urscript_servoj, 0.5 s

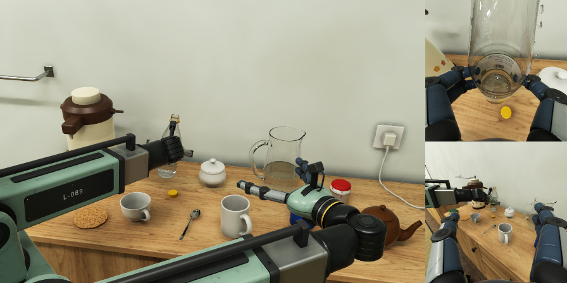R joints 17 91 70 86 -96 0, 566 -78 308, 20 98 -7, 98 -20 2, 126, tips 0 -75 146, 12 74 147, -12 74 147. L joints 7 83 58 -58 -52 152, 640 403 139, 49 73 -49, 75 -63 -18, 52, tips 0 36 134, 12 -32 132, -12 -32 131. Torso joints 583. Camera -32 -554 779, 59 66 -46, 75 -66 2
servoj([0.3039, 1.5952, 0.070, 1.5032, -1.6758, 0.0007]) # right
rq_move(0) # right
set_thumb([0.000, -0.075, 0.146]) # right
set_index([0.012, 0.074, 0.147]) # right
set_middle([-0.012, 0.074, 0.147]) # right
servoj([0.1172, 1.4565, 0.058, -1.0092, -0.9019, 2.6520]) # left
rq_move(150) # left
set_thumb([0.000, 0.036, 0.134]) # left
set_index([0.012, -0.032, 0.132]) # left
set_middle([-0.012, -0.032, 0.131]) # left
set_torso([0.583])

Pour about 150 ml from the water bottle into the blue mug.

servoj([0.2763, 1.4028, 0.064, -0.9409, -0.7592, 2.7429]) # left
rq_move(181) # left
set_thumb([0.000, 0.011, 0.124]) # left
set_index([0.012, -0.014, 0.125]) # left
set_middle([-0.012, -0.015, 0.125]) # left
